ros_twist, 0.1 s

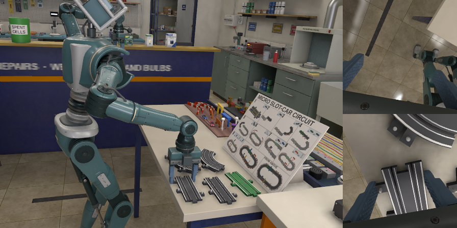R 184 -581 6, 0 0 -100, 96 -29 0, 72. L 326 445 320, 0 0 -100, 0 -100 0, 110. Base. Camera -359 -1364 581, 49 81 -33, 86 -50 6

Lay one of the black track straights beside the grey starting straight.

right_twist: {linear: {x: 0.000, y: 0.000, z: 0.055}, angular: {x: 0.00, y: 0.00, z: 0.00}}
right_gripper: {position: 0.061}
left_twist: {linear: {x: 0.000, y: 0.000, z: 0.000}, angular: {x: 0.00, y: 0.00, z: 0.00}}
left_gripper: {position: 0.110}
cmd_vel: {linear: {x: 0.000, y: 0.000}, angular: {z: 0.00}}
